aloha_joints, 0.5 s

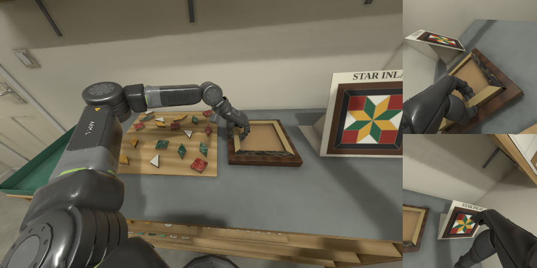R joints 133 18 -83 57 -95 95 -142, 600 -116 1228, -1 0 -100, 100 0 -1, 96, tips 15 -12 123, 21 106 124, 4 106 125, -13 107 122, -28 104 102. L joints 115 54 -109 98 109 -47 -25, 544 203 895, 7 4 -100, -49 87 0, 16, tips 15 -32 124, 24 -63 125, 7 -63 125, -10 -42 56, -22 -42 51. Torso joints 199. Base. Head 36 35. Camera 136 53 1290, 58 48 -66, 58 -81 -8
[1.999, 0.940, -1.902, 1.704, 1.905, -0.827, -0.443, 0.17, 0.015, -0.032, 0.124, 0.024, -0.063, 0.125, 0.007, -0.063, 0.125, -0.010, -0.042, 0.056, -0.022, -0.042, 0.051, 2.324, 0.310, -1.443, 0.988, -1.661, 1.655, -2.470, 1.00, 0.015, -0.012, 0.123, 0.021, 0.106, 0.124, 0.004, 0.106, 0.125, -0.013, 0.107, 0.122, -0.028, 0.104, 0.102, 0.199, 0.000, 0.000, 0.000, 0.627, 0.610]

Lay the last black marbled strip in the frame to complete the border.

[1.989, 0.949, -1.897, 1.712, 1.923, -0.840, -0.441, 0.01, 0.017, -0.052, 0.117, 0.023, -0.054, 0.122, 0.005, -0.053, 0.121, -0.010, -0.042, 0.056, -0.021, -0.041, 0.052, 2.324, 0.311, -1.443, 0.989, -1.661, 1.655, -2.470, 1.00, 0.015, -0.012, 0.123, 0.021, 0.106, 0.124, 0.004, 0.106, 0.125, -0.013, 0.107, 0.122, -0.028, 0.104, 0.102, 0.199, 0.000, 0.000, 0.000, 0.627, 0.610]
